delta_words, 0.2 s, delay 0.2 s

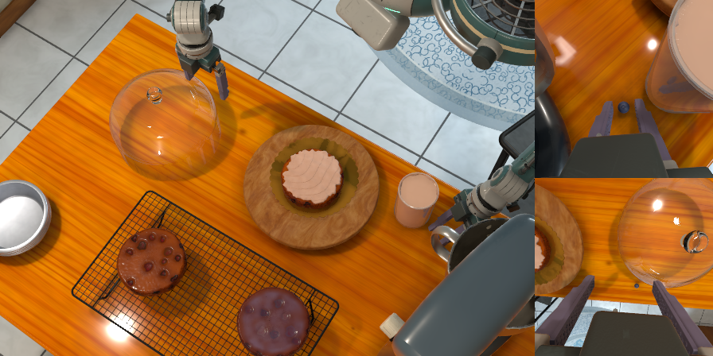R -210 1312 835, 0 100 0, -83 0 56, 80. L 277 1515 559, -49 86 -13, -27 0 96, 29. Camera 2404, -6 90 42, 100 6 0

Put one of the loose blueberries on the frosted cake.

R right 0 L left 2 down 2 tipaway 0 close 3
